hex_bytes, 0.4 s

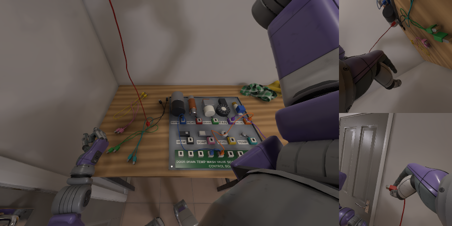R -132 -26 341, -43 69 -58, -79 -60 -13, 2, tips 16 35 124, 16 61 125, 7 44 66, -10 42 59. L -322 410 237, -65 -4 76, -76 5 -65, 12, tips 15 -27 124, 15 -66 125, 6 -43 74, -10 -40 66. Base. Head -28 50. Camera 1409, 0 77 64, 100 0 0

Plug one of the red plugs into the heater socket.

800800800800800800FFF800800800800800800800800800800800800800800800800800800DF2800800800800800800800800800800800800800800800800800
